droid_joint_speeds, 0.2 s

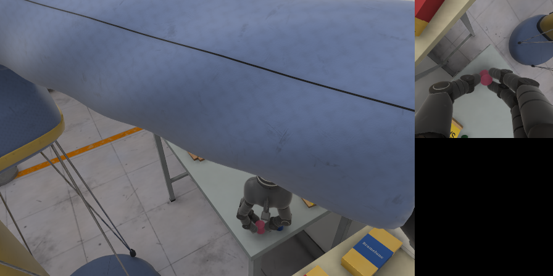R joints 81 80 -121 122 -54 -18 7, 423 -496 51, -3 6 -100, -48 87 6, 12, tips 0 -16 176, 15 18 177, -15 18 178. Torso joints 882. Base. Camera 39 -762 748, 50 58 -65, 71 -70 -8

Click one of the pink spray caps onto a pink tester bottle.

[0.30, -0.02, 0.09, 0.25, -0.40, 0.09, 0.35, 1.00, 0.000, 0.008, -0.004, 0.000, -0.009, -0.003, 0.000, -0.011, -0.006, 0.000, 0.000, 0.000, 0.00]
